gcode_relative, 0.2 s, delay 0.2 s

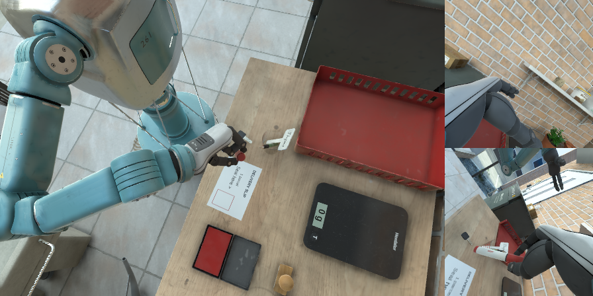R 490 -269 169, 49 13 -86, 31 90 31, 8, tips 15 30 124, 15 60 126, 6 45 63. L 474 14 412, 35 -93 -15, -94 -34 -5, 96, tips 15 12 123, 21 -106 124, 4 -106 125. Camera 557 -419 679, -19 28 -94, 93 35 -9

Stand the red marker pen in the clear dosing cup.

T1 G91 G1 X-0.1 Y19.3 Z10.7 A-5.0 B-4.5 C4.9 S0.0
